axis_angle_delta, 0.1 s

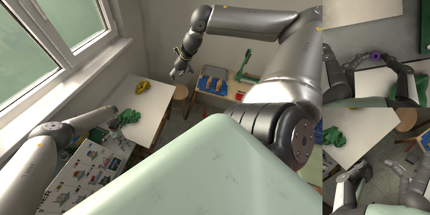R 500 -405 392, 25 0 -97, -1 -100 0, 37, tips 0 -28 145, 23 102 129, 0 26 146, -23 102 129. L 501 112 19, -11 27 -96, 93 36 0, 27, tips 0 23 145, 23 -102 130, 0 -22 147, -23 -103 129. Base. Camera 115 -41 836, 46 -30 -84, -54 -84 0

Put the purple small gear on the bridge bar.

right position: 0.0 0.0 0.0; gripper: 3.7; thumb: 0.0 0.0 0.0; index: 0.0 0.0 0.0; middle: 0.0 0.0 0.0; ring: 0.0 -0.1 0.0
left position: 0.0 -0.1 0.0; gripper: 2.1; thumb: 0.0 -0.4 -0.1; index: 0.0 0.0 -0.1; middle: 0.0 0.6 -0.2; ring: 0.0 0.2 0.1
base: 0.0 0.0 0.0
